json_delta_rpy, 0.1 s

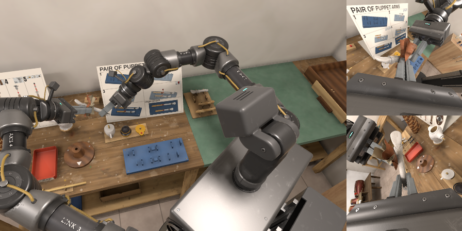R 611 36 302, 28 77 -57, 57 -61 -55, 14. L 642 79 329, -14 -81 -57, -98 3 20, 2. Base. Camera 49 292 1047, 38 -47 -80, -73 -68 5

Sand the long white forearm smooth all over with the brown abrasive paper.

{"right": {"grip": 0.00}, "left": {"position": {"x": -0.9, "y": -4.7, "z": 4.1}, "grip": 0.00}}
